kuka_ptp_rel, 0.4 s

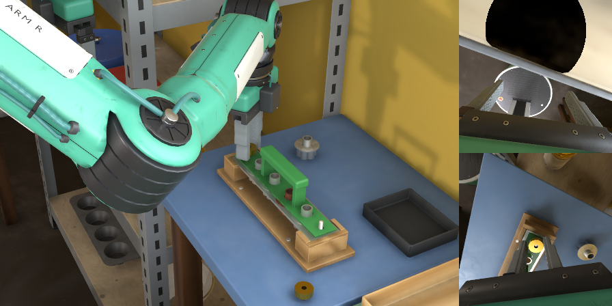R joints 37 41 -49 91 -127 90 101, 585 -302 60, 1 0 -100, 91 41 0, 28. L joints 40 7 -64 108 43 -115 78, 421 -51 157, 0 0 -100, 0 -100 0, 110. Torso joints 720. Base. Camera -30 -1025 666, 52 65 -55, 78 -62 0

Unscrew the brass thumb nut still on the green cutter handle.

R: PTP_REL {A1 -4.52, A2 -4.01, A3 8.71, A4 -0.41, A5 -5.17, A6 4.53, A7 44.96}
